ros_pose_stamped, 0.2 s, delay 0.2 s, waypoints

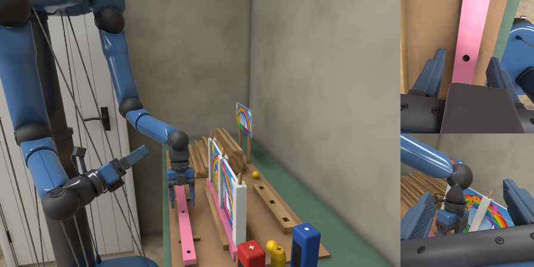R 383 -159 309, 32 93 19, 79 -37 49, 94. L 460 -17 80, 9 -18 -98, -90 -43 0, 60. Base. Camera 785 -752 581, -31 91 -29, 95 31 -3
right_pose: {position: {x: 0.3832, y: -0.1590, z: 0.3089}, orientation: {x: -0.403, y: -0.490, z: -0.723, w: 0.272}}
right_gripper: {position: 0.0939}
left_pose: {position: {x: 0.4598, y: -0.0170, z: 0.0798}, orientation: {x: 0.842, y: -0.530, z: 0.087, w: 0.053}}
left_gripper: {position: 0.0599}
base: {forward: 0.0000, left: 0.0000, turn_left: 0.000}

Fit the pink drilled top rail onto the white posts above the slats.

right_pose: {position: {x: 0.3829, y: -0.1588, z: 0.3088}, orientation: {x: -0.401, y: -0.495, z: -0.719, w: 0.277}}
left_pose: {position: {x: 0.4598, y: -0.0170, z: 0.0698}, orientation: {x: 0.842, y: -0.530, z: 0.088, w: 0.053}}
left_gripper: {position: 0.0459}
